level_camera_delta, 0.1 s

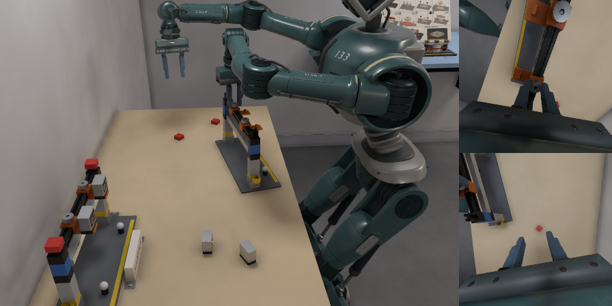R -195 477 1352, 7 97 -25, -96 0 -26, 43. L 11 533 1232, 0 100 -1, -94 -1 -33, 23. Base. Camera 734, -1 51 86, 100 1 0

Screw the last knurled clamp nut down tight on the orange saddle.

R500500500 L500500500500500500510 B500500500
